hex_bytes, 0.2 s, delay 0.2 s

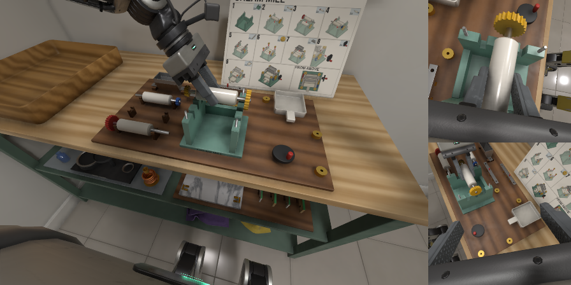R 260 19 249, -52 66 54, 52 -26 81, 110. L 1 229 340, 56 82 -14, -24 0 -97, 33. Base. Head 14 50. Camera 1165, 0 77 64, 100 0 0

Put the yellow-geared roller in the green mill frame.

8008008008008008000007C07FF863800800800FCC800800800800800
